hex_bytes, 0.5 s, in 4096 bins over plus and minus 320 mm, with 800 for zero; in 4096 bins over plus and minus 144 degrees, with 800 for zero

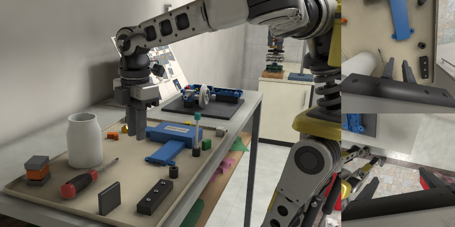R 436 170 1446, 0 100 0, -4 0 100, 110. L -76 289 736, 0 100 1, 65 1 -76, 23. Base. Camera 391, 0 31 95, 100 -1 0

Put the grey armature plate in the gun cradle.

8008008008008008000005369E185D7FD801735CAA800800800
